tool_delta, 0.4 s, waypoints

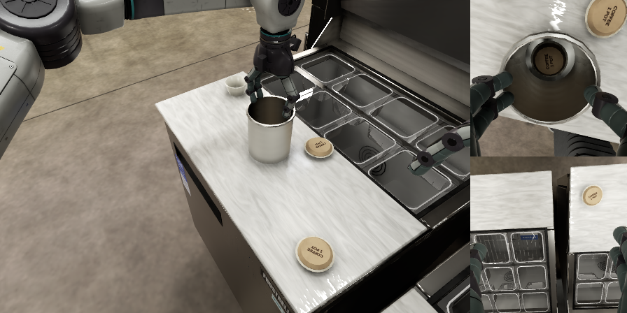R 219 234 142, 0 100 0, -51 0 86, 126, tips 0 -75 146, 12 74 147, -12 74 147. L 61 437 570, -2 100 1, 69 2 -72, 73, tips 0 46 145, 12 -44 147, -12 -44 147. Camera 599, -4 73 68, 100 5 0

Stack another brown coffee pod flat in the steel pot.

R500500500500500500500 L486523489499500500504t500502500i500497500m500497500
